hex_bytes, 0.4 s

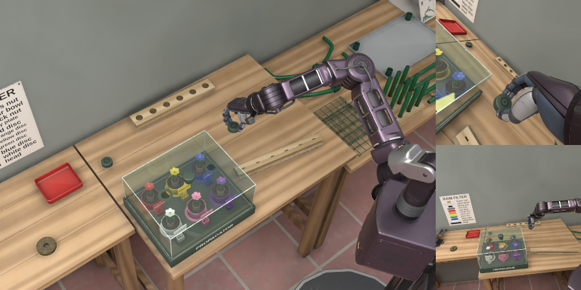R 90 1322 1070, -8 99 -8, -74 0 68, 28, tips 13 18 104, 20 59 106, 6 59 105, -9 35 47, -18 35 43. Base. Camera 1511, 2 80 60, 100 -3 0

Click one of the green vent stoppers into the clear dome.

D186A17588177F774BD64800800800800800800800800800800800800800800800800800800
